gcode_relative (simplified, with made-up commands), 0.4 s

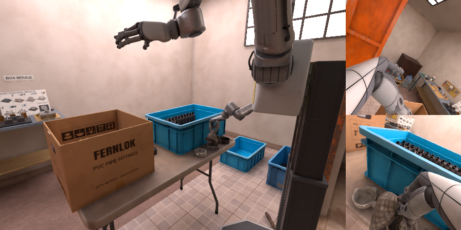R 406 -289 137, 3 26 -97, 99 -12 0, 0, tips 16 38 135, 27 53 135, 6 53 136, -11 47 60. L 538 377 706, 92 -14 -37, -19 -98 -9, 104, tips 9 10 133, 25 -112 135, 7 -113 135, -11 -113 131. Base. Camera 60 908 612, 48 -84 -26, -87 -50 -1

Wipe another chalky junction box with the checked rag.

G4 P0
